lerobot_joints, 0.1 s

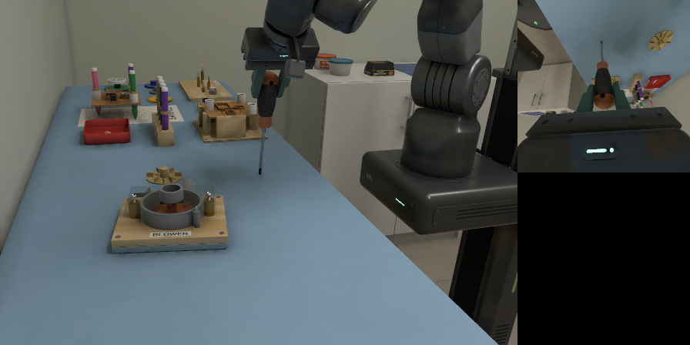R joints -30 25 102 -33 76 135, 446 23 992, 0 -61 -80, 100 -1 0, 33. Torso joints 409. Base. Camera 682 799 1172, -26 -89 -38, -96 27 3
{"j1.pos": -29.7, "j2.pos": 25.0, "j3.pos": 102.3, "j4.pos": -32.7, "j5.pos": 75.9, "j6.pos": 135.2, "grip.pos": 30, "t1.pos": 409.4, "forward.pos": 0.0, "left.pos": 0.0, "turn_left.pos": 0.0}

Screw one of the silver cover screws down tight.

{"j1.pos": -26.0, "j2.pos": 22.0, "j3.pos": 101.9, "j4.pos": -25.4, "j5.pos": 70.9, "j6.pos": 128.4, "grip.pos": 22, "t1.pos": 408.8, "forward.pos": 0.0, "left.pos": 0.2, "turn_left.pos": 0.0}
